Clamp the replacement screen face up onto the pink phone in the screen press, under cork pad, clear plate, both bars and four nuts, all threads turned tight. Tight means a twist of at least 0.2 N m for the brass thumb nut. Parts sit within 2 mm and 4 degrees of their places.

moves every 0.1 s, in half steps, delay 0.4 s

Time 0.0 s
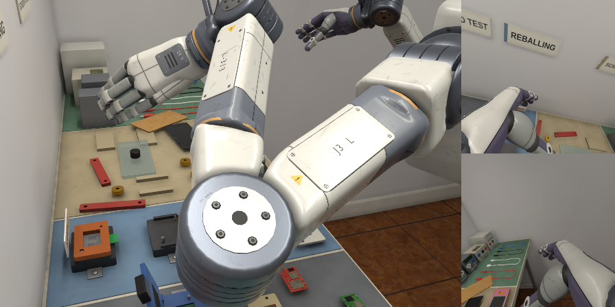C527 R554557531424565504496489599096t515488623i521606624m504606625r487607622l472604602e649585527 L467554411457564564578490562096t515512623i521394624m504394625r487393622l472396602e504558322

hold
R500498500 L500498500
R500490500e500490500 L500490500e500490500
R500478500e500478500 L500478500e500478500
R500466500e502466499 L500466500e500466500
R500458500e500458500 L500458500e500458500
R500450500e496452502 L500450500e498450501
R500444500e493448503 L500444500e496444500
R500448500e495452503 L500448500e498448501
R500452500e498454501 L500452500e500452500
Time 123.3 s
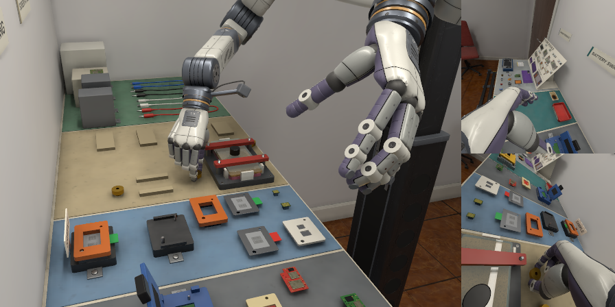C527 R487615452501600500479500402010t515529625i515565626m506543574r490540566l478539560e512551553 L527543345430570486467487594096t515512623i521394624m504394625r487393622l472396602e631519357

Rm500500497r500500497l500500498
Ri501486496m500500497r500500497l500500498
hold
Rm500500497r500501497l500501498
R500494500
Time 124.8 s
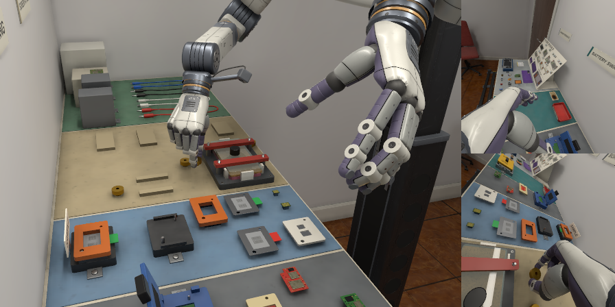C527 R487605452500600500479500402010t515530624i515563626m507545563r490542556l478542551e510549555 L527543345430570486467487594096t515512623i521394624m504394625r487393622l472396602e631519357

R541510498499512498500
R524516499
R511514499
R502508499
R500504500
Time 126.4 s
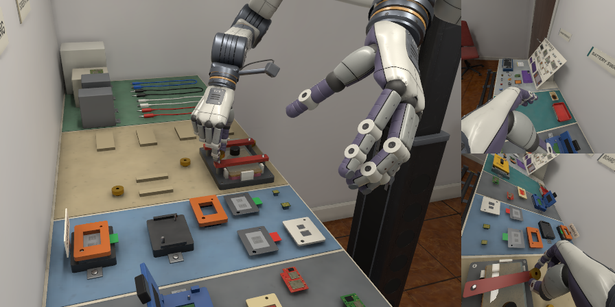C527 R499602451501600500468501405010t515530624i515563626m507545563r490542556l478542551e519554555 L527543345430570486467487594096t515512623i521394624m504394625r487393622l472396602e631519357

hold
R500500500
hold
hold
hold
hold
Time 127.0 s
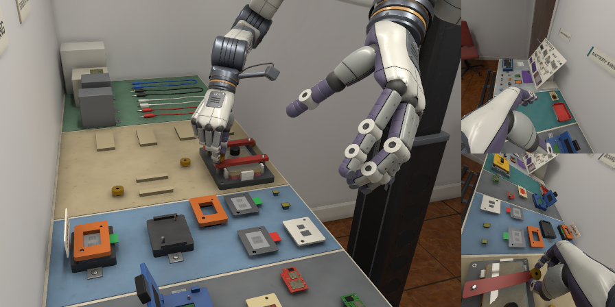C527 R499604451500600500468500405010t515529624i515563626m507545563r490542556l478542551e519554555 L527543345430570486467487594096t515512623i521394624m504394625r487393622l472396602e631519357

Rt500513497r500501500
hold
R500500500500512500500
R500500500500528500500
R501500502500550500500
R500502500500570500500
R500502500500582500500
R500500500503586501500
R499500503503572501500
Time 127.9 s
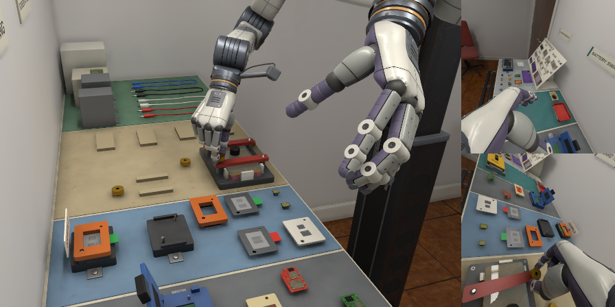C527 R499604451501600500461500408010t514529625i515563626m507545563r490543556l478542551e522556555 L527543345430570486467487594096t515512623i521394624m504394625r487393622l472396602e631519357

R499500503501556502500t503513496
R499502503501532502500e525506474
hold
hold
hold
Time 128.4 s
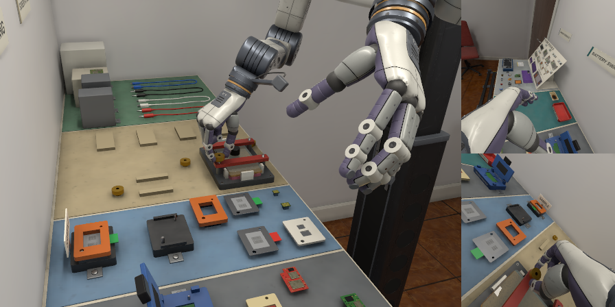C527 R499604451501600500415501448010t514530625i515564626m507545563r490543556l478542551e542565544 L527543345430570486467487594096t515512623i521394624m504394625r487393622l472396602e631519357

R500500500
Rt500508498i501491498
Rt500501500i500499500
Rt500498500i500502500
Rt500496500i500504500
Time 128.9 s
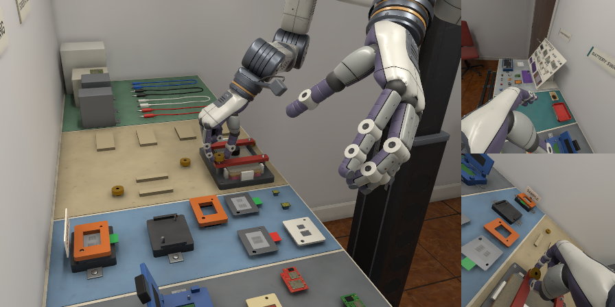C527 R499604451500600500408500460010t515530624i515563626m507545563r490543556l478542551e546566540 L527543345430570486467487594096t515512623i521394624m504394625r487393622l472396602e631518357

Rt500492500i500508500m500500502r500499501l500499501
Ri500508499m500499505r500500503
Rt500496500i500504499m500500506r500499504l501498505
Rm500500506r500497504l501499504
Rm500500506r500498506
Rr500500504l501499503
Rr500500504
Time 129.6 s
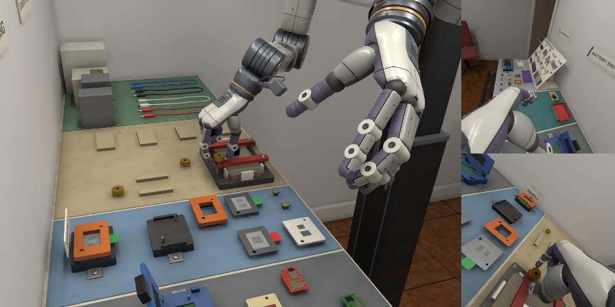C527 R499604451500600500408500460021t515522625i515572626m507544565r490542557l478541551e546566540 L527543345430570486467487594096t515512623i521394624m504394625r487393622l472396602e631518357

Rm500500501l500499503
hold
R501500502r500500501
R511500514l500501501
R522500532
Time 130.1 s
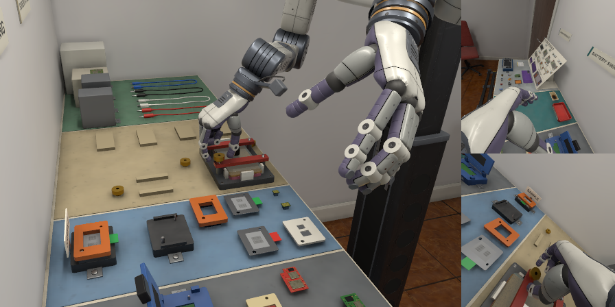C527 R499604451500600500408500460022t515521624i515573625m507544573r490540565l479539558e546566540 L527543345430570486467487594096t515512623i521394624m504394625r487393622l472396602e631518357

R529500537
R530500530
R533502513i501495500
R536502500i501494500
R530500483i501495500
R524500471
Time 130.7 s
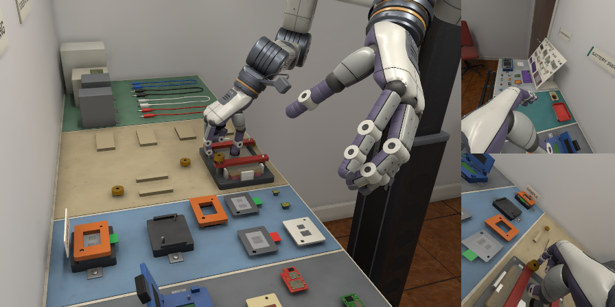C527 R502603456500600500408500461024t515521624i514576625m507544574r490540566l478539560e548566545 L527543345430570486467487594096t515512623i521394624m504394625r487393622l472396602e631518357

R507500463
R492502461i501502500
R476502469i500504500
R467502478i500506501
R466500499i499507501
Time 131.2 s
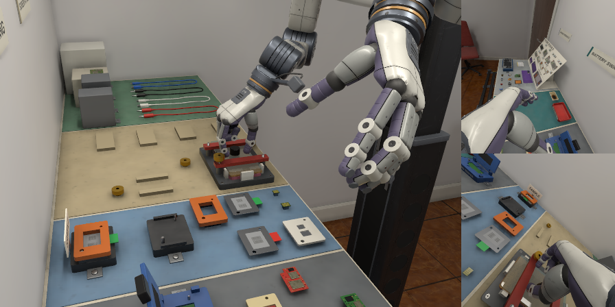C527 R509604456500600500408500461020t515521624i515568625m507544574r490540566l478539560e553566546 L527542345430570486467487594096t515512623i521394624m504394625r487393622l472396602e631518357

R468500517i499508501e477498513
R481500534i498507501
R490502543
R508502539i498498500
R520502528i500495499
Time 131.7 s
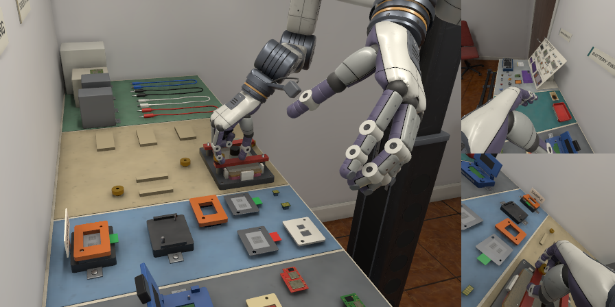C527 R505604449501600500408501460020t515521625i516569625m507544574r490540566l478539560e550566539 L527543345430570486467487594096t515512623i521394624m504394625r487393622l472396602e632518357

R530500512i500494499
R533500500i501494499
R530500483i501494500
R520500473
R509500463i501498500
